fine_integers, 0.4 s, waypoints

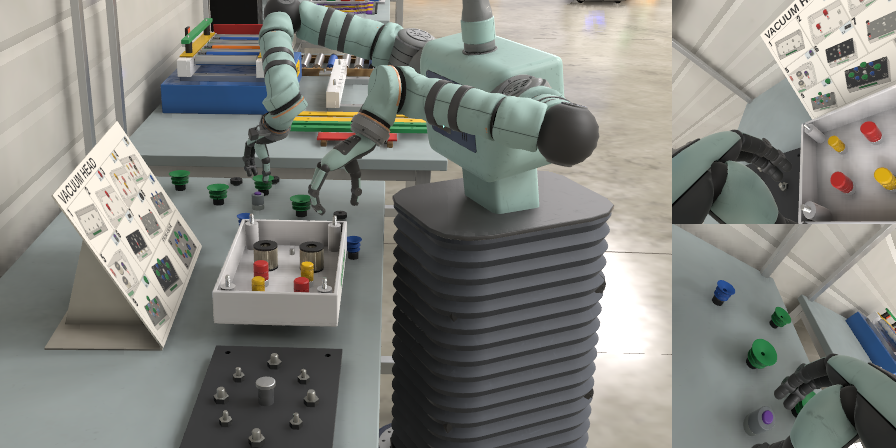R 437 -254 94, 0 0 -100, 22 -98 0, 43, tips 13 11 104, 20 67 106, 5 67 105. L 470 288 219, 0 0 -100, -98 -17 0, 53, tips 13 -6 105, 20 -72 105, 6 -72 106. Base. Camera 1005 1622 750, -35 -86 -37, -93 37 0
43651,-25368,9370,-31201,-3418,-3,4338,1272,1119,10436,1961,6733,10552,522,6701,10500,47026,28807,21855,-24038,20168,-31,5309,1306,-631,10471,2000,-7174,10495,564,-7225,10551,0,0,0

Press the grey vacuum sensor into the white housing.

42583,-29276,8443,-31436,-618,-10,4346,1283,1147,10386,1935,6745,10550,521,6719,10478,47019,28780,21868,-24033,20159,-16,5326,1320,-686,10470,1998,-7188,10496,560,-7220,10566,24,16,1
